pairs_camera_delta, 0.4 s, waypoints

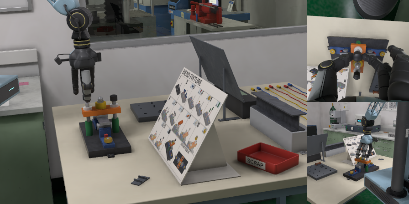R -246 -27 1805, 5 96 27, -24 -25 94, 21, tips 0 -24 175, 30 94 176, 0 20 177, -30 94 176. Base. Camera 642, -4 -96 -27

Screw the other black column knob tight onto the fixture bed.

position x=-1 y=-15 z=-5 rotation rx=-0.8 ry=-17.8 rz=-5.1 grip=-15 thumb thumb_x=+0 thumb_y=+11 thumb_z=-4 index index_x=+0 index_y=+1 index_z=+0 middle middle_x=+0 middle_y=-18 middle_z=-7 ring ring_x=+0 ring_y=+0 ring_z=+0 | base forward=+0 left=+0 turn_left=+0.0
